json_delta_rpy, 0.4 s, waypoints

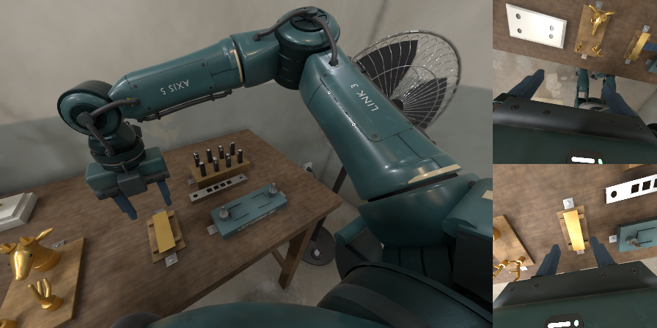R 404 11 905, 0 0 -100, 0 -100 0, 58. L 309 280 1091, 0 0 -100, 0 -100 0, 110. Base. Head -31 38. Camera 103 -44 1197, 68 -41 -62, -51 -86 0

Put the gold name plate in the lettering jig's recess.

{"right": {"position": {"x": -3.7, "y": 0.4, "z": -76.6}, "rotation": {"roll": 0.1, "pitch": 0.0, "yaw": 0.0}}, "left": {"position": {"x": 0.0, "y": 0.0, "z": 0.1}}, "base": {"forward": -0.1, "left": -0.1, "turn_left": 0.0}}
